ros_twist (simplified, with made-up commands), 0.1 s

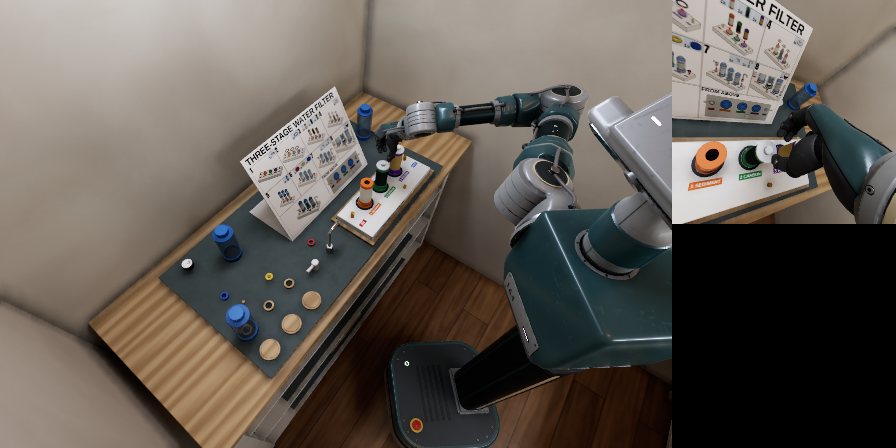R 242 -562 193, 2 2 -100, 33 -94 -1, 28, tips 15 25 125, 23 68 125, 6 69 125, -10 41 66, -21 40 59. Base. Camera 429 215 954, -2 -57 -82, -100 5 0

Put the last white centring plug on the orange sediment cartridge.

twist: {linear: {x: 0.000, y: 0.000, z: 0.000}, angular: {x: 0.00, y: 0.00, z: 0.00}}
gripper: {position: 0.028}
thumb: {thumb_x: 0.000, thumb_y: 0.000, thumb_z: 0.000}
index: {index_x: 0.000, index_y: 0.000, index_z: 0.000}
middle: {middle_x: 0.000, middle_y: 0.000, middle_z: 0.000}
ring: {ring_x: 0.000, ring_y: 0.000, ring_z: 0.000}
little: {little_x: 0.004, little_y: -0.010, little_z: 0.015}
cmd_vel: {linear: {x: 0.000, y: 0.000}, angular: {z: 0.00}}
